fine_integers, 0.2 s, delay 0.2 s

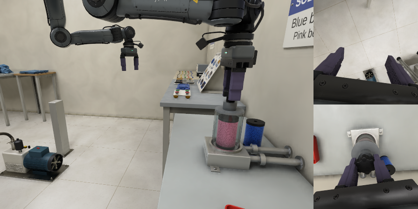R 454 -534 195, 0 0 -100, 48 88 0, 37. L 409 219 214, 2 -5 -100, -90 -43 1, 94. Base. Camera 67 -870 297, 42 87 -27, 90 -43 0
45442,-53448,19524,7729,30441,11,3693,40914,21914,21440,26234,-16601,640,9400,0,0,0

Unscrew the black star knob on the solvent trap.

45379,-53387,19525,7834,30496,50,2698,40914,21918,22005,26233,-16600,634,9400,0,1,0
